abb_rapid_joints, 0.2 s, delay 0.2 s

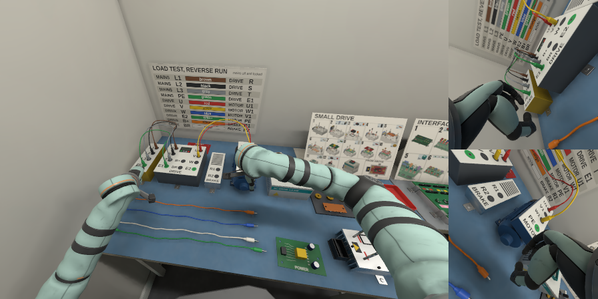R joints 59 44 -52 116 101 -144 135, 445 -156 138, -25 -14 -96, 94 -26 -21, 10, tips 15 23 90, 15 55 92, 5 36 62. L joints 22 26 -14 118 24 -99 47, 522 270 126, 27 35 -90, -96 6 -27, 10, tips 14 -23 90, 15 -56 91, 5 -36 62. Torso joints 267. Base. Head -7 36. Camera 132 -10 602, 74 -10 -66, -12 -99 1
T_ROB_R: MoveAbsJ [58.7,43.7,-52.0,116.3,100.9,-144.3,135.3], vmax, fine, tool0;
T_ROB_R: g_MoveTo 9.7;
T_ROB_R: Set_thumb [14.6,23.5,90.4];
T_ROB_R: Set_index [14.7,55.2,91.6];
T_ROB_R: Set_middle [5.4,36.2,62.3];
T_ROB_L: MoveAbsJ [22.1,26.1,-13.6,117.9,24.1,-98.9,47.0], vmax, fine, tool0;
T_ROB_L: g_MoveTo 9.9;
T_ROB_L: Set_thumb [14.5,-23.5,90.1];
T_ROB_L: Set_index [14.8,-55.7,91.1];
T_ROB_L: Set_middle [5.3,-36.3,62.1];
Set_torso [267.1];
Set_base [0.0,0.0,0.0];
Set_head [-6.9,35.5];

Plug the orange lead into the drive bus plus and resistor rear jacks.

T_ROB_R: MoveAbsJ [70.9,41.0,-84.5,117.4,96.8,-144.2,153.3], vmax, fine, tool0;
T_ROB_R: g_MoveTo 9.2;
T_ROB_R: Set_thumb [14.5,23.4,90.4];
T_ROB_R: Set_index [14.7,55.3,91.6];
T_ROB_R: Set_middle [5.4,36.3,62.4];
T_ROB_L: MoveAbsJ [24.3,35.4,-11.6,103.4,38.8,-95.3,30.5], vmax, fine, tool0;
T_ROB_L: Set_thumb [14.4,-23.6,90.1];
T_ROB_L: Set_index [14.6,-55.3,90.8];
T_ROB_L: Set_middle [5.3,-36.4,62.2];
Set_base [0.1,0.0,0.0];
